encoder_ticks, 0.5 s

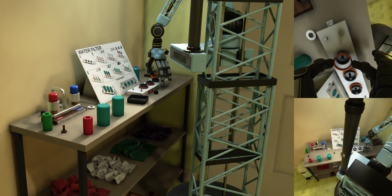R joints 7 46 35 125 -61 28 -129, 532 194 920, -1 0 -100, -91 -43 1, 47, tips 0 -37 159, 30 95 176, 0 34 161, -30 95 176. Torso joints 636. Camera -1373 762 1400, 92 -25 -30, -25 -97 3
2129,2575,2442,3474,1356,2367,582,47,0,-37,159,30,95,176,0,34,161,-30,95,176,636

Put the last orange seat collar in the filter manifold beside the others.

2113,2584,2418,3473,1330,2349,604,32,0,-31,156,30,95,177,0,24,158,-30,95,176,636
